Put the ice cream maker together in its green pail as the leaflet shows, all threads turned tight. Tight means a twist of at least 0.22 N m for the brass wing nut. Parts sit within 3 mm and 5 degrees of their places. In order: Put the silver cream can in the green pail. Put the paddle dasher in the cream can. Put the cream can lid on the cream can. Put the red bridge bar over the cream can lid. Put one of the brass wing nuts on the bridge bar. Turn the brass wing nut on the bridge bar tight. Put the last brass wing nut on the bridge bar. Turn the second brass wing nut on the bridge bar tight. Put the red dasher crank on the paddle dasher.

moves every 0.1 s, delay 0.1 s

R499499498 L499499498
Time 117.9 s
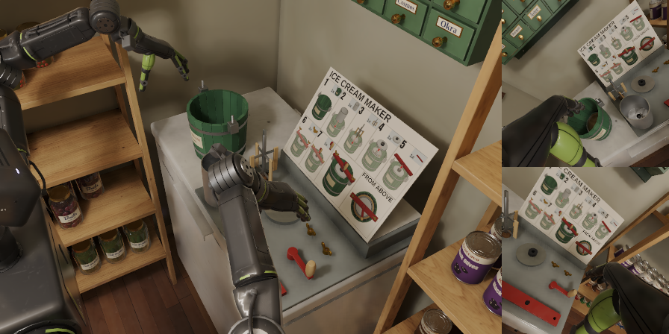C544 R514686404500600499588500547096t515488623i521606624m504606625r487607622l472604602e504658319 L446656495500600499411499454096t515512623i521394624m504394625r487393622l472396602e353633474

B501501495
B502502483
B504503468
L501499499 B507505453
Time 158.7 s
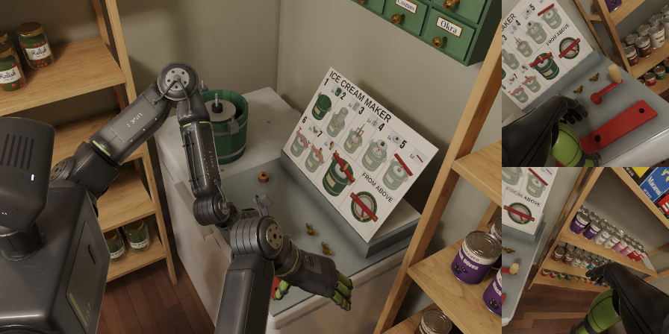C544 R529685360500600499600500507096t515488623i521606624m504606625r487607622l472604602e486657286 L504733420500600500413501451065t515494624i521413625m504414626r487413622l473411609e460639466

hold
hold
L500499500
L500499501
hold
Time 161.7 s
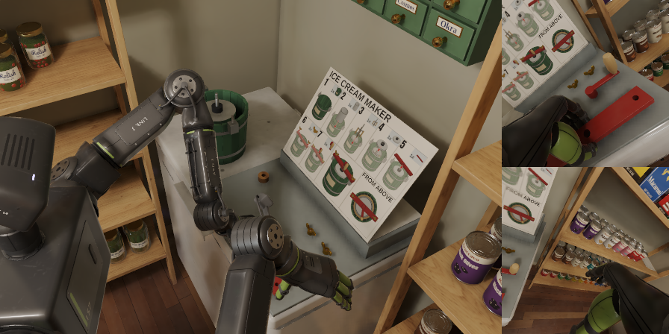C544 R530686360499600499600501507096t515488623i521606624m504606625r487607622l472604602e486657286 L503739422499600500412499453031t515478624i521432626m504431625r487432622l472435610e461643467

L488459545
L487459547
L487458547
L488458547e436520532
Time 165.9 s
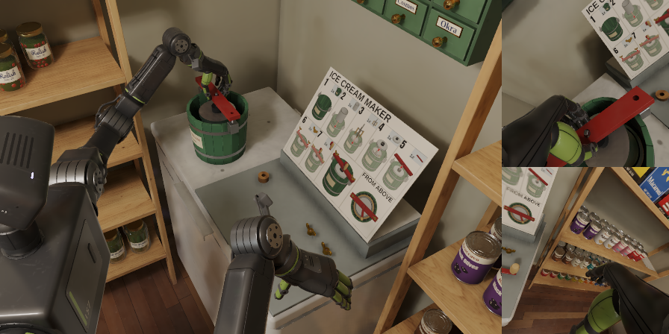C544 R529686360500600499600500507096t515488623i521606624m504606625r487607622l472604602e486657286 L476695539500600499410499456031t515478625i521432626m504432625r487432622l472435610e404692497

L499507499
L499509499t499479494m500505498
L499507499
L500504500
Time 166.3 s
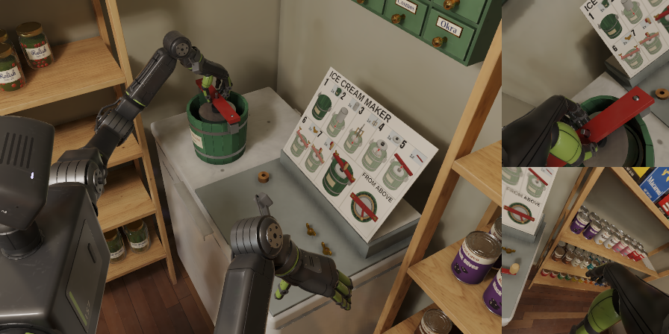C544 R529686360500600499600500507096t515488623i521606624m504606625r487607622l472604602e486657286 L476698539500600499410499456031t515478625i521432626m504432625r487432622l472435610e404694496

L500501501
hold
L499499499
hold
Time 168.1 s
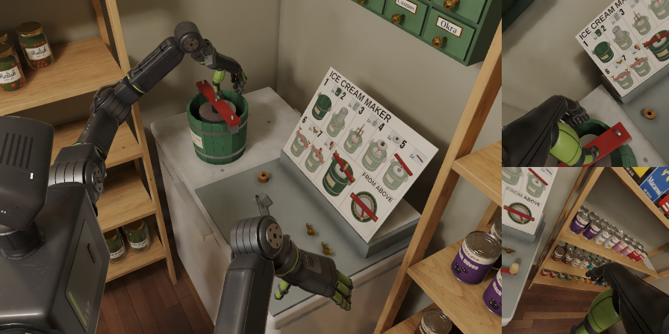C544 R529686360500600499600500507096t515488623i521606624m504606625r487607622l472604602e486657286 L488685523500600499411500455045t515484625i521423626m504423625r487422622l472421610e404678499

L533520449500499499500e501453498
L532525451e510451495
L532529451
L532529452
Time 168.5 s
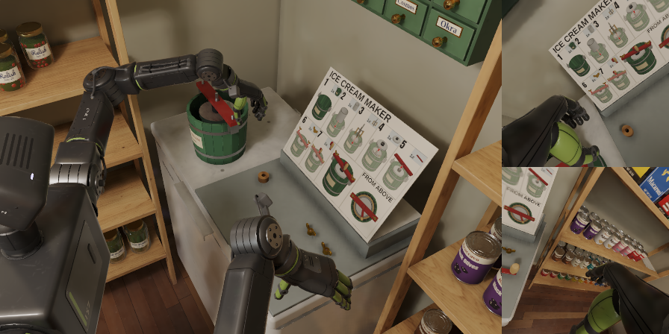C544 R529685360500600499600500507096t515488623i521606624m504606625r487607622l472604602e486657286 L503694501499600500411500454045t515483625i521423626m504423625r487422622l472421610e406659498

L532530452500500499500
L532530452
L532530451
L531530451
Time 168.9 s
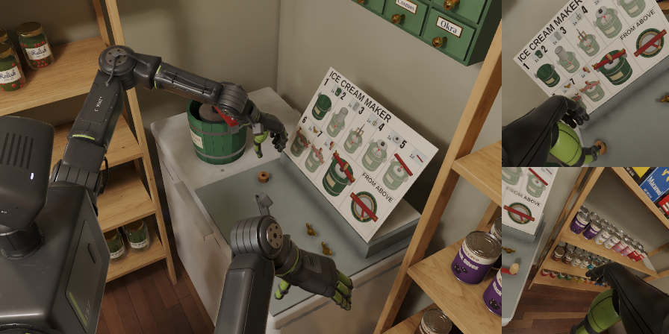C544 R529686360500600499600500507096t515488623i521606624m504606625r487607622l472604602e486657286 L518709479499600500411499454045t515483625i521423626m504423625r487422622l472421610e428640488

L531530451
L532530451500499498500
L531530452
L530529454
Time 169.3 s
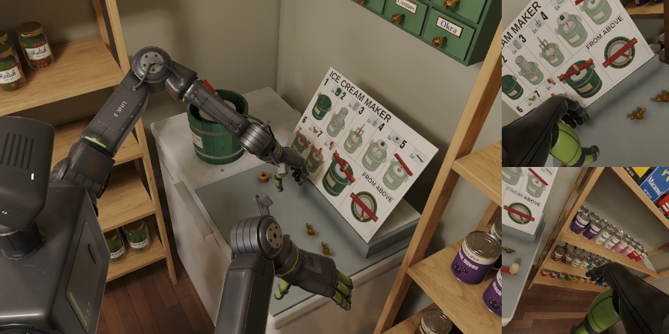C544 R529686360500600499600500507096t515488623i521606624m504606625r487607622l472604602e486657286 L530721461500600500412500453045t515483625i521423626m504423625r487422622l472421610e445638478

L527526457
L521520466e530519477
L514513477e518520489
L506506489e509515497
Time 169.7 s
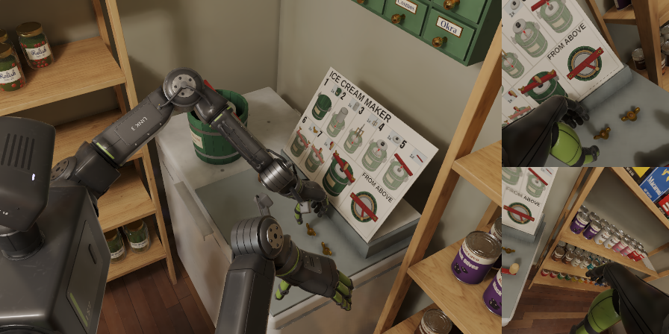C544 R530686360500600499600501507096t515488623i521606624m504606625r487607622l472604602e486657286 L543734443500600500412500453045t515483625i521423626m504423625r487422622l472421610e464646465

hold
L499499500
hold
hold
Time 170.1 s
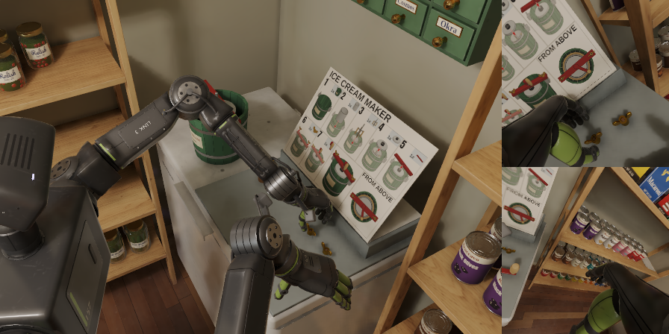C544 R529685360500600499600500507096t515488623i521606624m504606625r487607622l472604602e486657286 L544735441500600500412500453045t515483625i521423626m504423625r487422622l472421610e465647465

hold
L497506501t500494500i500505500m500504500r500506500l500504500
L496509502
Lt500494500i500505500m500504500r500506499
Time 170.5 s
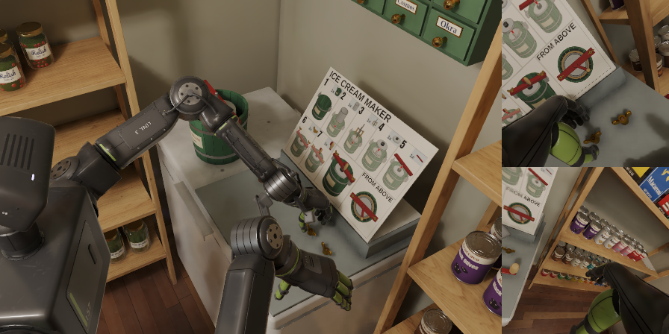C544 R529686360500600499600500507096t515488623i521606624m504606625r487607622l472604602e486657286 L543737442500600500412500453037t515479625i521427626m504426625r487427622l472424610e465648465

L498500500t500495500i500505500m500504500r500506499l500504500
Lt500495500i500505500m500504500r500506500l501504500
Lt500495500i500506500m500504501l501504500
Lt500495500i500506500m500504501r500505500l500504500
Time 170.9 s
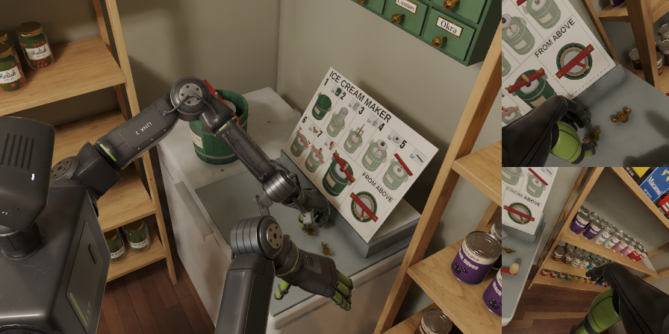C544 R529686360500600499600500507096t515488623i521606624m504606625r487607622l472604602e486657286 L543738442500600500412500453028t515474625i521432626m504431625r487433622l472428610e465648465

Lt500495500i500506500m500505500r500505500l500505500
Lt500495500i500506500m500506500r500505500l500505500
Lt500495500i500506500m500506500r500505500l500506500
Lt499495500i500506500m500506500r500505500l500506500
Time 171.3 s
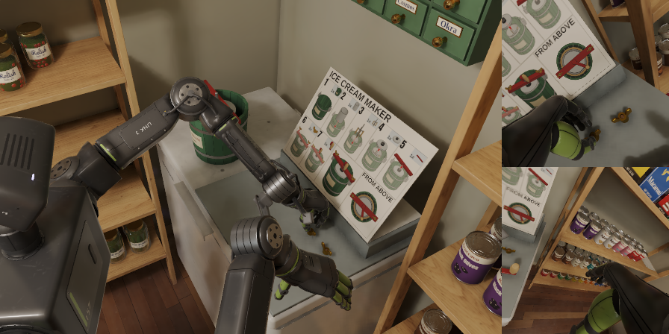C544 R529686360500600499600500507096t515488623i521606624m504606625r487607622l472604602e486657286 L543738442500600500412500453014t516468625i521440626m504437626r487439622l472434610e465648465

Lt499495500i500506500m500506500r500505500l500506500
Lt500494500i500506500m500506500r500505500l500506500
Lt500505500i500497500m500495500r500493500l500496500
L499497500500499501500t500514500i499489499m500488499r501488500l500489500
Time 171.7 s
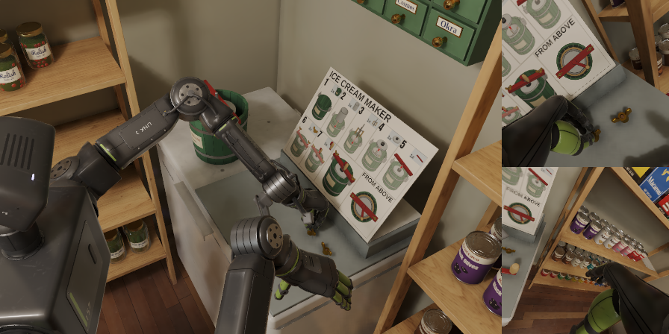C544 R529686360500600499600500507096t515488623i521606624m504606625r487607622l472604602e486657286 L543738442500600500412500453001t515462625i521447626m504444626r487445622l472441610e465648465

L498495501i500484499m500488499
Li500488500m500492500r500492500l500492499
hold
hold
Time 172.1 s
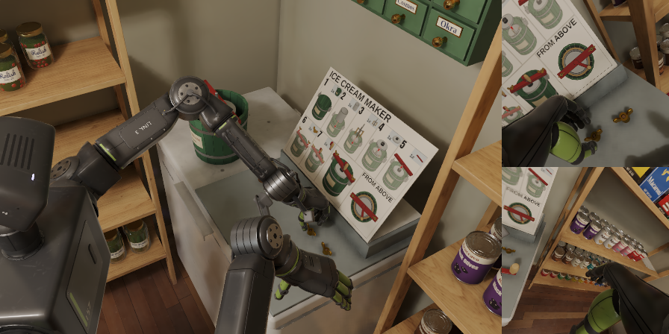C544 R529686360500600499600500507096t515488623i521606624m504606625r487607622l472604602e486657286 L543737442500600500412500452030t515476625i521431625m504431625r488431622l472429609e465648466

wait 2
L499499499
R499504499e500506501 L499504499e501505498
R499511499e500513501 L499511499e501512498
R499516499e500518501 L499515499e501517499
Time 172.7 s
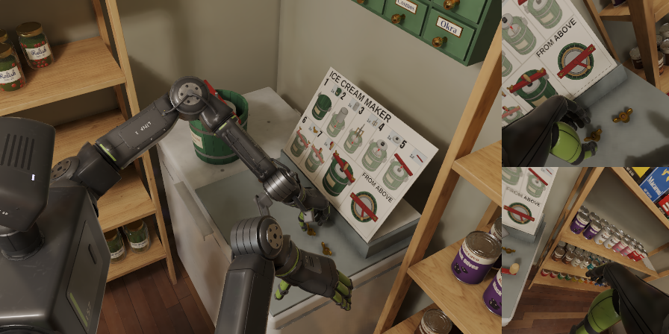C544 R529687360500600499600500507096t515488623i521606624m504606625r487607622l472604602e486660286 L543739442499600500412500452031t515476625i521430626m504430625r487430622l472427609e465650465

R499513500e500515501 L499512499e501515499
Re500508500 L499506500
R498500499
hold
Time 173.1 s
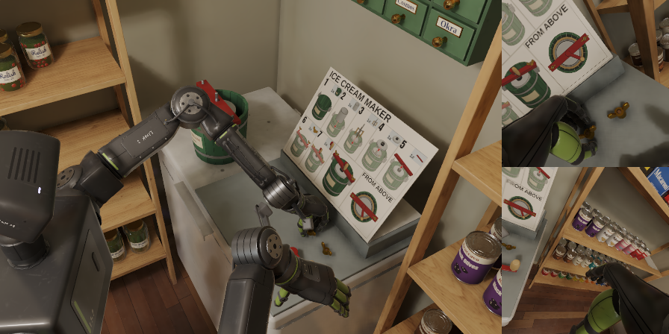C544 R529692360500600499600500507096t515488623i521606624m504606625r487607622l472604602e486664286 L543743442499600500412500452031t515476625i521430626m504430625r487430622l472427609e465654465

R499500499 L499499499
hold
Lt500492500i500505500m500505500r500505500l500505500
L499500499
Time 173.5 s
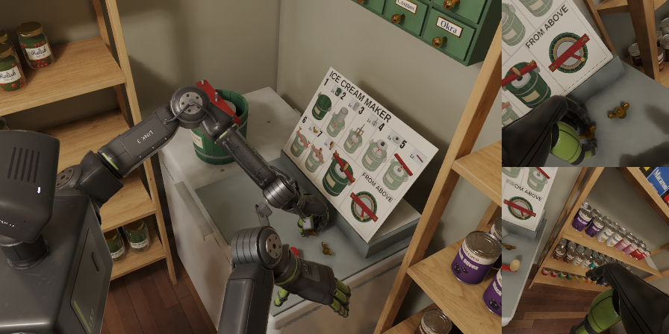C544 R529692360500600499600500507096t515488623i521606624m504606625r487607622l472604602e486664286 L543743442500600500412500452031t515476625i521430626m504430625r487430622l472427609e465654465

L499501499500500499500t500493500i500506500m500505500r500506500l500505500
Lt500494500i500506500m500505500r500506500l500505500
Lt500494500i500506500m500505500r500506500l500505500
Lt500494500i500506500m500505500r500506500l501505500
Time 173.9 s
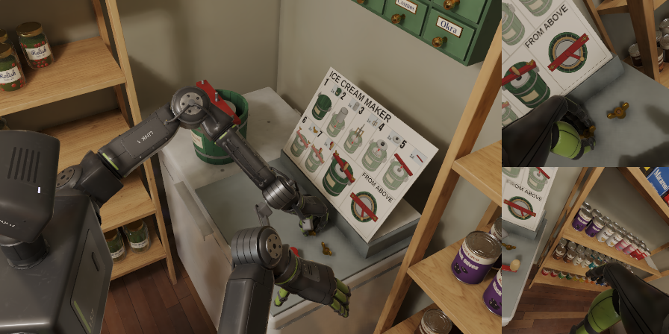C544 R529692360500600499600500507096t515488623i521606624m504606625r487607622l472604602e486664286 L543744442500600500412500452016t515468625i521437626m504436626r487437622l472434609e465654465

Lt500494500i500506500m500506500r500506500l501505500
Lt500497499i500502499m500501499r500506500l500507500
L499499499t501491497i500504498m500502498
Lt501485494i499505497m500504497
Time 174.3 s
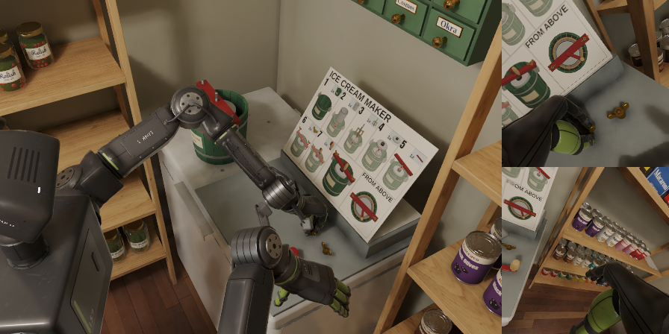C544 R529692360500600499600500507096t515488623i521606624m504606625r487607622l472604602e486664286 L543744442500600500412500452008t515465626i521443626m504440626r487444622l472441609e465654465

Lt501482493i499508497m500505498r500502499
hold
Lt500485494m501506498
Lr501503499
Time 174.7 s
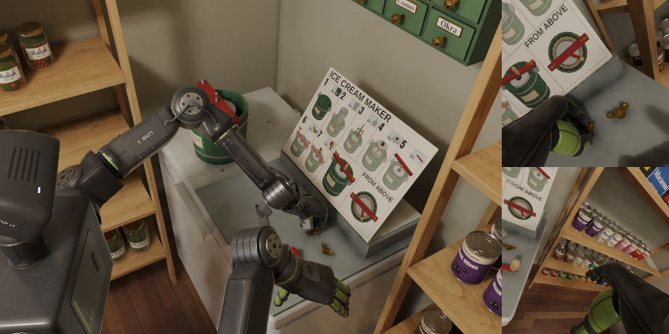C544 R529692360500600499600500507096t515488623i521606624m504606625r487607622l472604602e486664286 L543744442500600500412500452006t516462624i521442625m504439625r487446622l472444609e465654465

R499495499e500497500 L499494499e501496500
R499487499e500489500 L499486499e501488500
R499478499e500480500 L499478500e501481499
R499474499e500477501 L499474500e500478499
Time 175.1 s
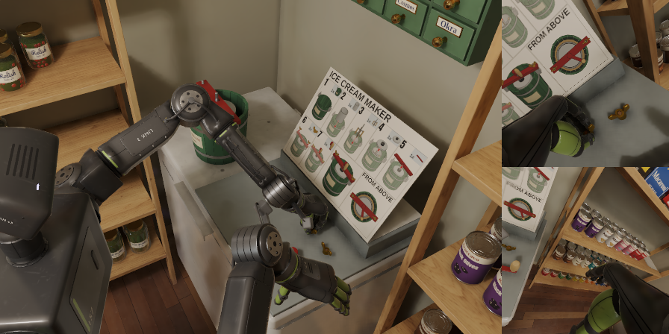C544 R529688360500600499600500507096t515488623i521606624m504606625r487607622l472604602e486659286 L543740442500600500412500452006t516462624i521442625m504439625r488446622l472444609e465649465

R498473499e500477501 L499473499e500478500
R498477499e500479501 L499476499t498485495r500502499e501479499
R499483499e501482500 L499483499e502482498
R499492499e501491500 L499491499e502490499
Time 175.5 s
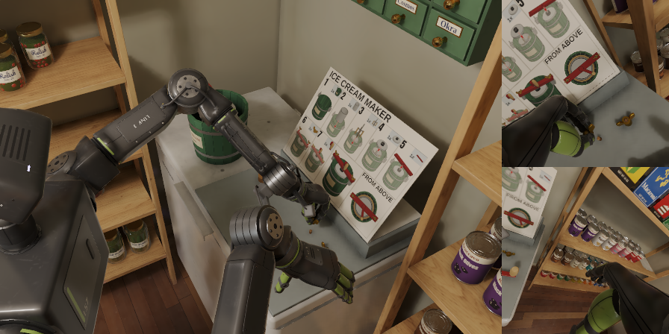C544 R529679360500600499600500507096t515488623i521606624m504606625r487607622l472604602e486651286 L543731442500600500412500452006t516462624i521442625m504439625r488446622l472444609e465642465

hold
hold
L498498500
hold
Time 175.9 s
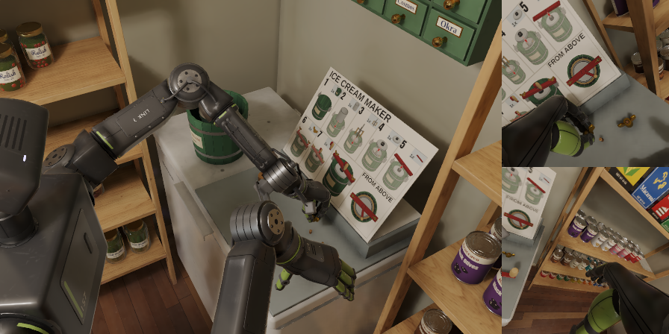C544 R529677360499600499600501507096t515488623i521606624m504606625r487607622l472604602e486649286 L543729442500600500412500452006t516463625i521443625m504439625r487446622l472444609e465639465

L498498500
L493493508500496500500
L487487518500492500500
L479479529500487500500
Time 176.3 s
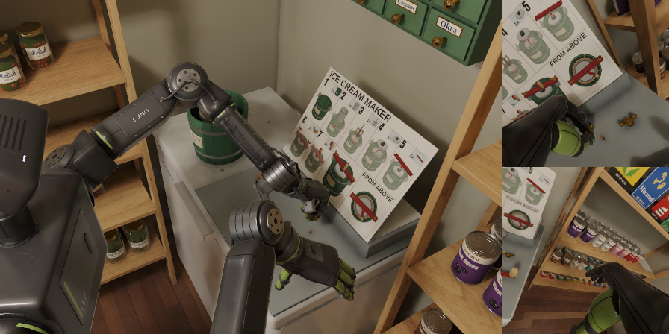C544 R529677360500600499600501507096t515488623i521606624m504606625r487607622l472604602e486649286 L542728444500600500413500450006t516463625i521443625m504439625r487446622l472444609e464639466

L472474538500482500500
L469470543500480500500
L468469545500480500500
L468469545500479501500
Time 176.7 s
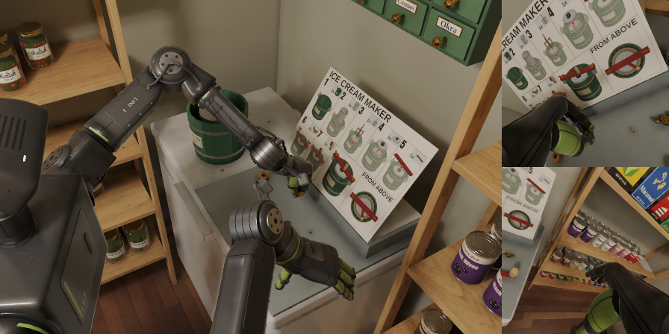C544 R529677360500600499600500507096t515488623i521606624m504606625r487607622l472604602e486649286 L532718459501600500427501431006t516463624i521443625m504439625r487446622l472444609e453633475

L468470545500479501500
L469469545500479501500
L468469545500479501500
L468469545500479501500t497485495i500507498r501503498
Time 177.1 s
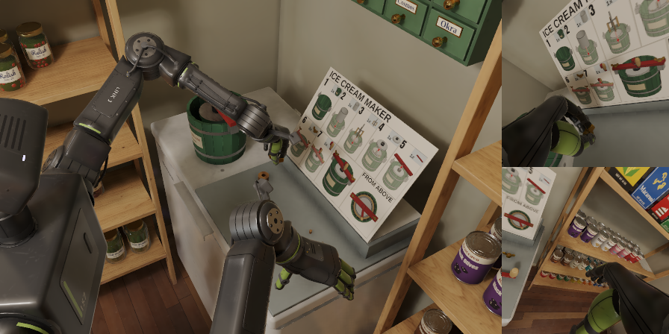C544 R529677360500600499600501507096t515488623i521606624m504606625r487607622l472604602e486649286 L518705479501600499452500412006t516463624i521443625m504439625r487446622l472444609e438630483

L468469545500478500500
L467471546501478500500
L467473547501478501500
L466477548500478501500
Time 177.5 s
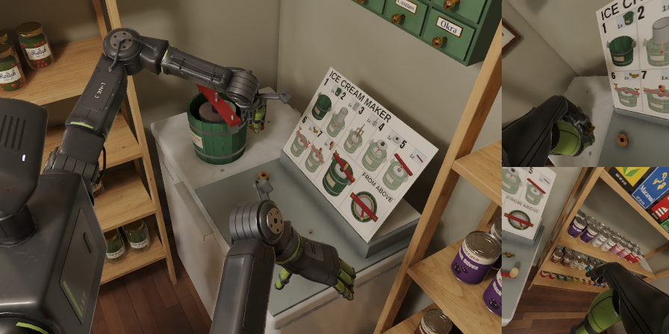C544 R529677360500600499600501507096t515488623i521606624m504606625r487607622l472604602e486649286 L505693498501600499482500402006t515463625i521443625m504440625r488446621l472444609e425630489

L465482549500477501500
L464488550501476501500
L464492551501476501500t498484494r500502499
L464495552501476500500
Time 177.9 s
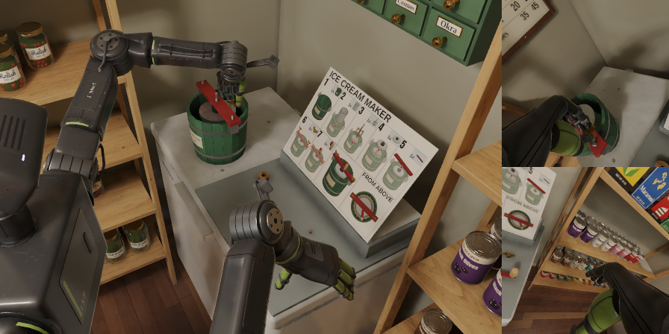C544 R529677360500600499600500507096t515488623i521606624m504606625r487607622l472604602e486649286 L489685522500600499520499402006t515463625i521443625m504440625r488446621l472444609e415634493

L464497551501476500500
L463498551501476501500
L463498551500476501500
L465498549501477501500
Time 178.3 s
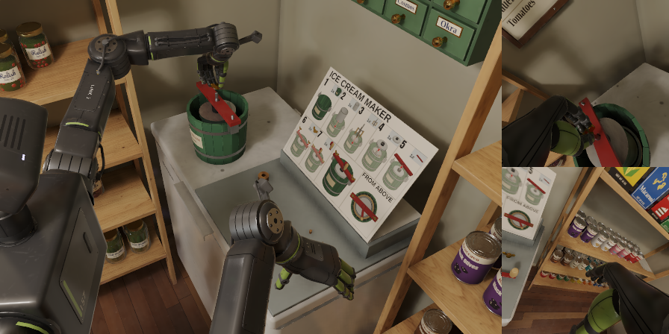C544 R529677360500600499600500507096t515488623i521606624m504606625r487607622l472604602e486649286 L474685545500600499552499415006t515463625i521443625m504439625r488445622l472444609e415637494

L467498545501478500500
L475500534501484500500
L485503521501490500500
L492502509
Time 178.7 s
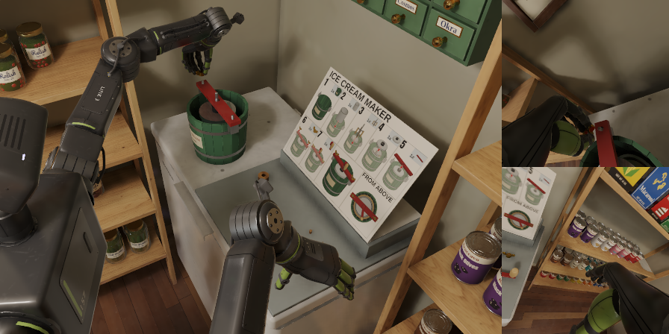C544 R529677360500600499600500507096t515488623i521606624m504606625r487607622l472604602e486649286 L462686562501600499573499432006t515463625i521443625m504439625r488445622l472444609e423639493

hold
hold
L498498498501500501500
hold
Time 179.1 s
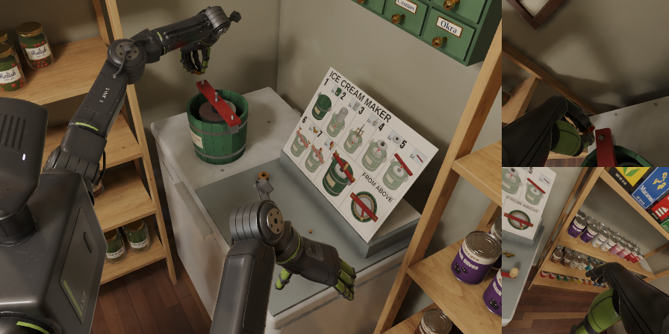C544 R529677360500600499600500507096t515488623i521606624m504606625r487607622l472604602e486649286 L461686564500600499575499434006t515463625i521443625m504439625r488445622l472444609e424639493

L500500499501500500500
L503505500500503500500
L505511501500506500500
L503512501500505500500
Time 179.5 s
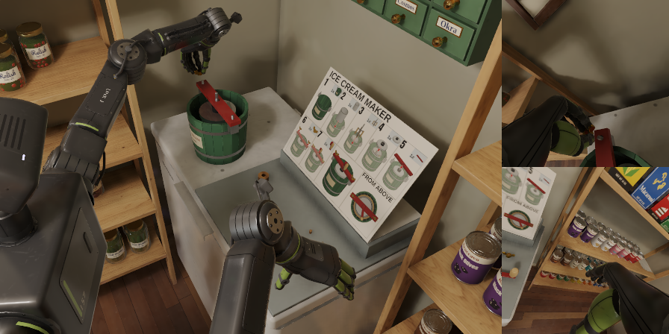C544 R529677360500600499600500507096t515488623i521606624m504606625r487607622l472604602e486649286 L462688564500600500574500433006t515463625i521443625m504439625r488445622l472444609e424640493

L500510499
L499508498
L498506498
L498505498
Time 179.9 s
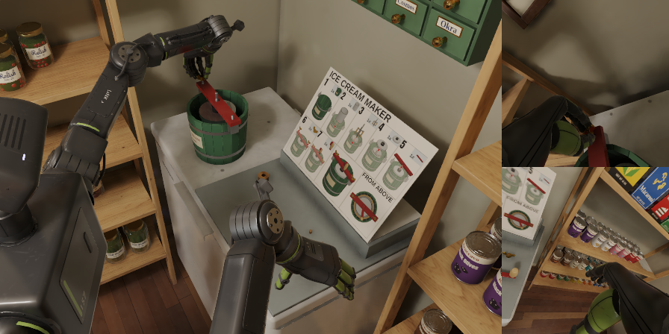C544 R529677360500600499600500507096t515488623i521606624m504606625r487607622l472604602e486649286 L463693565499600500571500429006t515463625i521443625m504439625r488445622l472444609e424642493

L498505499
L498504499
hold
hold
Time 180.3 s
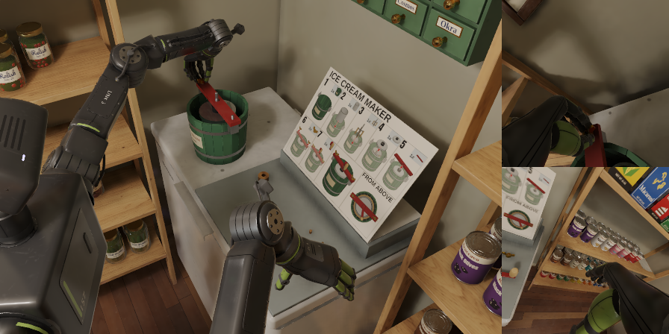C544 R529677360500600499600501507096t515488623i521606624m504606625r487607622l472604602e486649286 L463695564500600500571500429006t515463625i521444625m504440625r488445621l472444609e424642494

L500497495t498487495i499504498m500504498r500502499
L501496492501500500500t499495498i500502499m500502499r500501500
L500495493t500502500i500500499m500499500r500499500l500499500
L498494495t500504501i500499500m500498500r500498500l500497500
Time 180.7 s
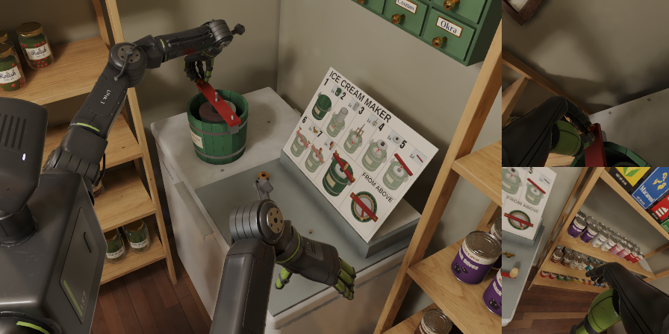C544 R529677360500600499600501507096t515488623i521606624m504606625r487607622l472604602e486649286 L463695564500600501571501430007t515462624i521442625m504438626r487444622l472444609e423642494

L497494496t499506501i500497500m500496500r500496500l500494500
L497495497t500516500i500486500m500486500r500484500l500485500
L495497498t500519499i499482499m500486499r500480500l500480500
L492498499500501500500t500514499i499484499m500490499l500485500
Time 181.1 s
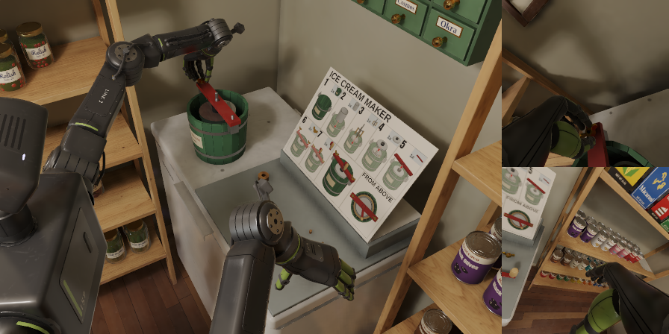C544 R529677360500600499600500507096t515488623i521606624m504606625r487607622l472604602e486649286 L463694563500600501571501429021t515470625i522436626m504432626r487437622l472436609e422642494

L489499498i500493500l500491500
L486499497500502500500i500499500
L482499500500503500500
L480499505500503500500i500501500l501500500
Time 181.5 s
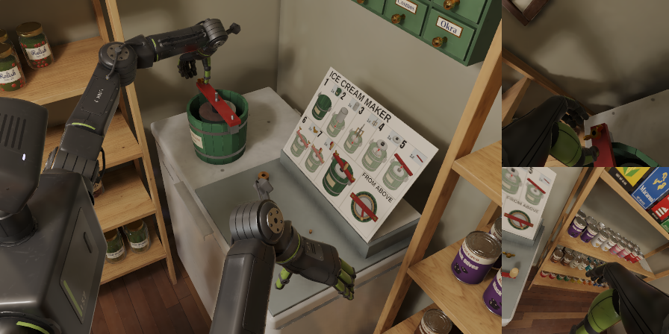C544 R529677360500600499600501507096t515488623i521606624m504606625r487607622l472604602e486649286 L459694563499600501570501428047t515484624i521421625m504422625r487422622l472420609e416643495

L482499512500503500500
L488499519500503500500
L496499522500503500500t500497500
L505498521500503500500t501495500
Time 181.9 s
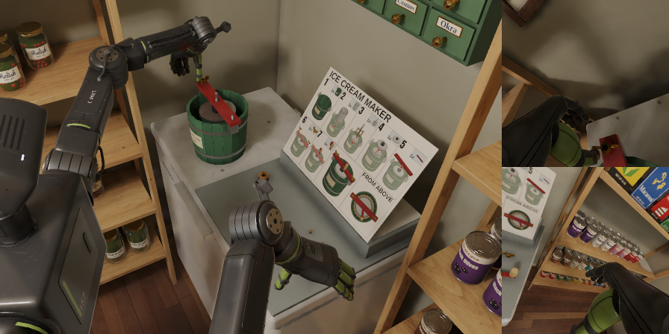C544 R529677360500600499600500507096t515488623i521606624m504606625r487607622l472604602e486649286 L453694569500600500566500425051t514488624i521422625m504422625r487422622l473420609e414645496

L513498516501504500500t503494500
L519498509501504500500t504494500
L520498498501503499500t505497500
L519499489501503499500
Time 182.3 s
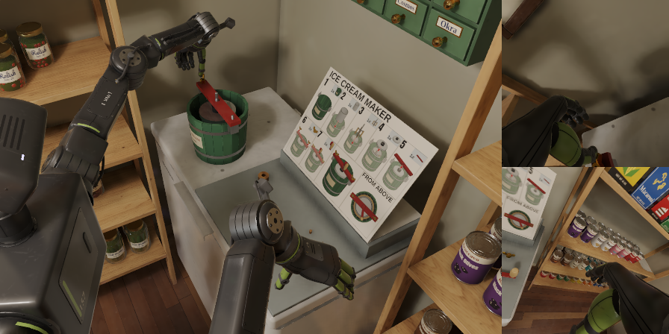C544 R529677360500600499600500507096t515488623i521606624m504606625r487607622l472604602e486649286 L457694576499600500562500421044t513482624i521422625m504422625r487422622l473420609e425645494

L512499482500503500500t504502500
L503498478500503500500t502504500
L494498478500503500500t500505501
L487499481500503500500t498506501
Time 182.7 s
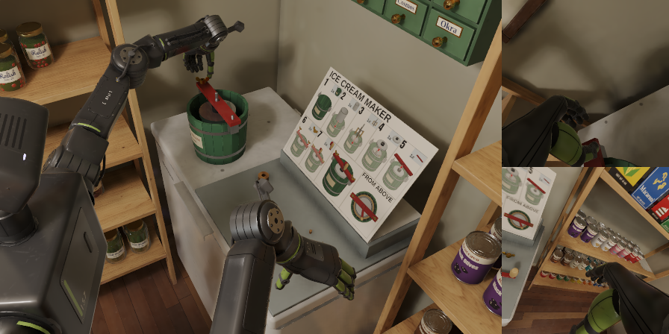C544 R529677360500600499600501507096t515488623i521606624m504606625r487607622l472604602e486649286 L463694570500600500558501419042t518479624i521422625m504422625r487422622l473420609e422643494

L481500488500503500500t497506501
L478500495500504500500t496505500
L480500504499504500500t495503500
L483500511499503500500
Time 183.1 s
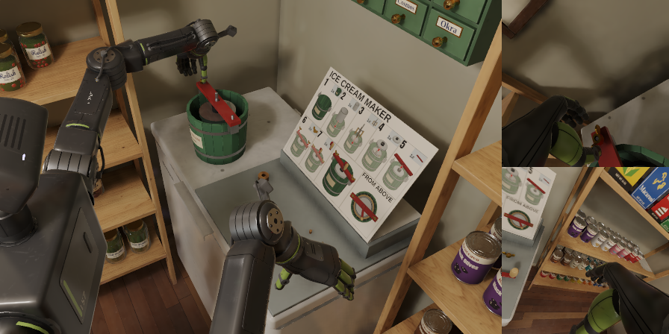C544 R529677360500600499600501507096t515488623i521606624m504606625r487607622l472604602e486649286 L457694565500600501554501416049t519486625i521422625m504422625r487422622l473420609e408648498

L488499517500503501500t495498500
L496499520501503500500t496495499
L506497519501503500500
L515497514501504500500t501493499
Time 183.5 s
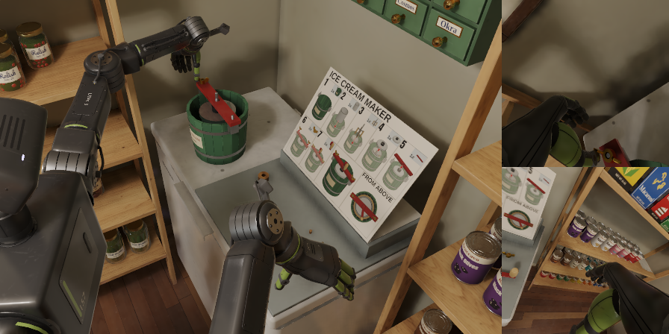C544 R529677360500600499600500507096t515488623i521606624m504606625r487607622l472604602e486649286 L453695572500600500550500413052t512490625i521422625m504422625r487422622l473420609e408649498

L521497506501504499500t503494500
L522498498501503499500t505495500
L519498489500503500500t505497501
L514499483500503500500t505500501
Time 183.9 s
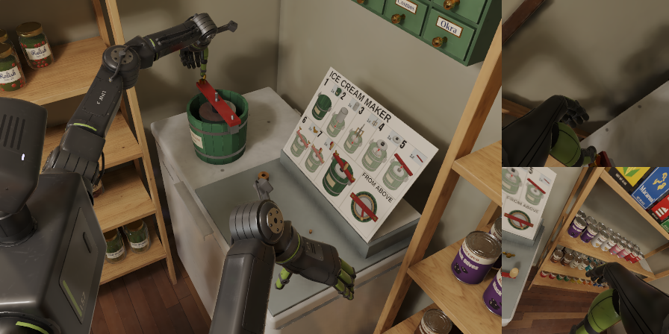C544 R529677360500600499600500507096t515488623i521606624m504606625r487607622l472604602e486649286 L462694576500600501545501410043t512480624i521422625m504422625r487422622l473420609e421644495

L504499479500503499500t504503501
L495499478500503500500t502505501
L487499482500503500500t500506500
L482500486500503500500t499507500e470530508
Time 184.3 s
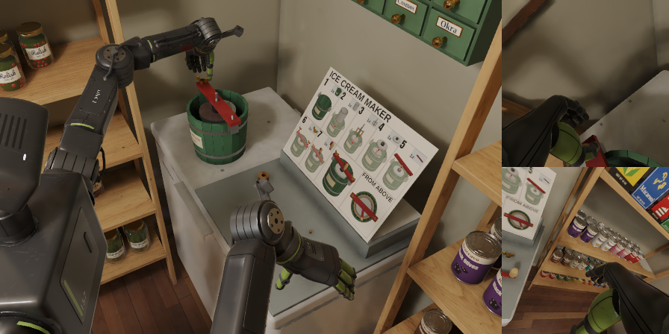C544 R529677360500600499600501507096t515488623i521606624m504606625r487607622l472604602e486649286 L464694569500600501541501409042t518479624i521422625m504422625r487422622l473420609e413645496

L480501494500504500500t497506500e478547508
Re501500503 L480501501499504500500t496505500e491557504
L482501509499503501500t495503500
L485501516500503501500t495500500
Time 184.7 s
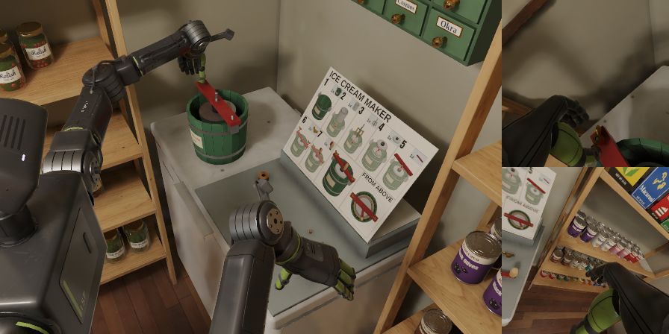C544 R529677360500600499600501507096t515488623i521606624m504606625r487607622l472604602e486649286 L458694566501600501535500406050t519487625i521422625m504422625r487422622l473420609e404663499

L492499518500503501500t495497500
L499499518500503500500t496494500
L506495516501502500500t499492500
L517497510501503499500t501492500
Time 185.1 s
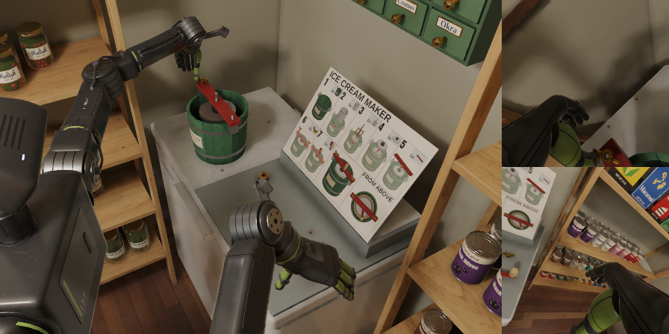C544 R529677360500600499600500507096t515488623i521606624m504606625r487607622l472604602e486649286 L455695575500600500531500405052t511489624i521422625m504422625r487422622l473420609e408650498

L523497503501503499500t503492500
L522498495501503499500t504494500
L518498487501503500500t505497500
L510498481500503500500t505501500
